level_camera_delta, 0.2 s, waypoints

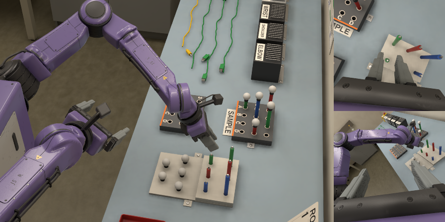R -144 852 890, 34 44 83, 78 37 -51, 94. L 130 1147 1101, 49 87 3, 6 0 -100, 28. Camera 1264, 0 68 73, 100 0 0

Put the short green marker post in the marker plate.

R500500500 L499545501500500500501
